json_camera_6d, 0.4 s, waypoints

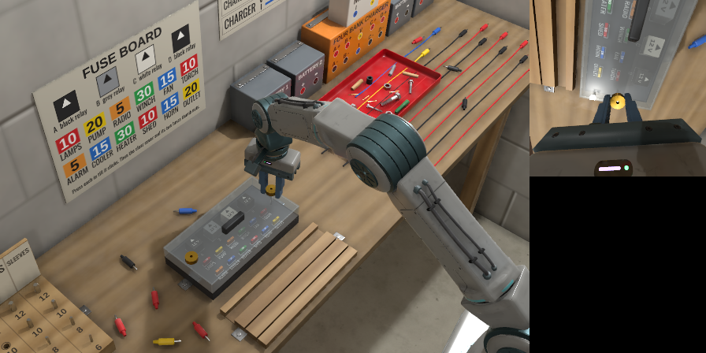R 15 29 1469, -1 69 72, -92 -30 27, 24. Base. Camera 1150, 1 -69 -72
{"arm": {"position": [0.015, 0.029, 1.469], "rotation": [-0.399, 0.661, -0.636, -0.917, -0.295, 0.269], "gripper": 0.024}, "base": [0.000, 0.000, 0.000]}

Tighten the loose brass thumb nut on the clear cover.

{"arm": {"position": [0.014, 0.031, 1.469], "rotation": [-0.959, 0.197, -0.202, -0.282, -0.695, 0.661], "gripper": 0.000}, "base": [0.000, 0.000, 0.000]}
